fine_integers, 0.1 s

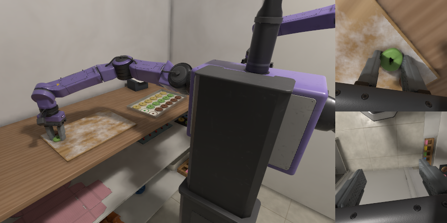R 355 56 267, 0 0 -100, 0 100 0, 94. L -226 713 21, 0 0 -100, -54 84 0, 38. Base. Camera -547 -98 534, 74 50 -46, 57 -82 2
35472,5562,26691,3,31416,0,9400,-22624,71255,2095,-8776,30107,40,3788,0,0,0

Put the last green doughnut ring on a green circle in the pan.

35465,5567,26694,-2,31417,3,9400,-22199,71134,3419,-8788,30097,49,3537,-4,-3,2
